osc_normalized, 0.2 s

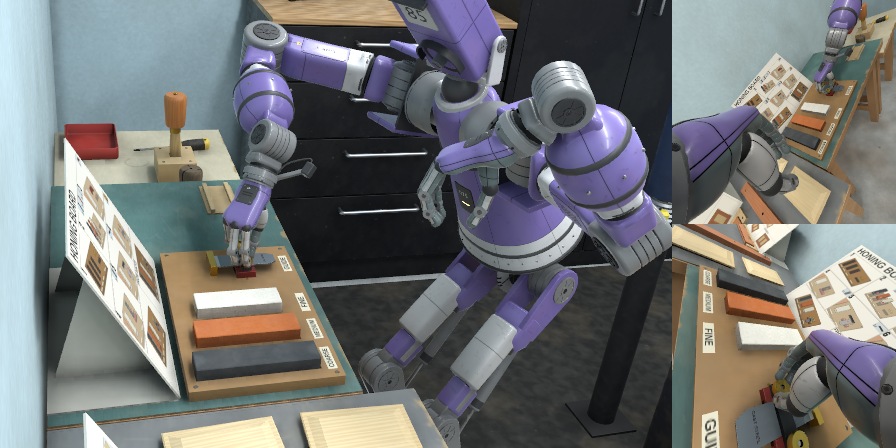R 504 -65 58, 0 0 -100, 83 55 0, 16, tips 13 32 123, 24 62 124, 7 64 125, -11 43 56. L 420 382 341, 0 0 -100, -65 76 0, 30, tips 15 -24 124, 21 -69 126, 4 -69 125, -12 -70 122. Base. Camera 1142 1139 834, -51 -73 -45, -85 53 9

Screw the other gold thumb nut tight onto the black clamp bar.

[0.004, 0.004, 0.001, 0.012, 0.004, -0.285, 0.98, 0.000, 0.000, 0.000, 0.000, 0.000, 0.000, 0.000, 0.000, 0.000, 0.000, 0.000, 0.000, 0.000, 0.000, 0.000, 0.000, 0.000, 0.000, 0.37, 0.000, 0.000, 0.000, 0.000, 0.000, 0.000, 0.000, 0.000, 0.000, 0.000, 0.000, 0.000, 0.000, 0.000, 0.000]
